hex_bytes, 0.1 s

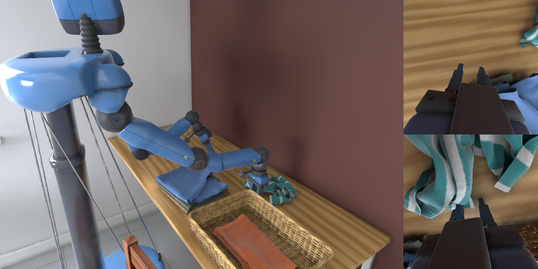R 258 792 1109, -3 100 3, 48 4 -87, 37. L 50 685 1380, 45 89 9, 19 0 -98, 35. Base. Camera 805, 0 39 92, 100 0 0

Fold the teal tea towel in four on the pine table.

804801800800800800BA2800800800800800800A08800800800
